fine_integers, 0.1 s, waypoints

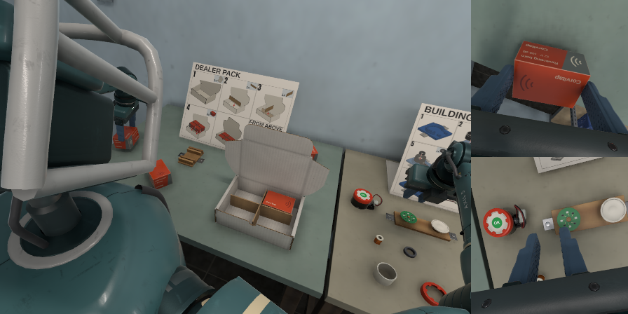R 658 -369 906, 41 11 -91, 26 -97 0, 25. L 400 536 852, -10 17 -98, -86 -51 0, 82. Base. Camera 4 -250 1387, 63 45 -63, 60 -80 4
65827,-36855,90650,-29870,-3933,-6601,2497,40039,53578,85239,-26335,14984,2672,8187,0,0,0

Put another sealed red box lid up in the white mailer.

65832,-36864,90685,-29815,-4027,-6603,2497,39848,52177,88239,-25824,15763,2655,7731,-18,-38,1
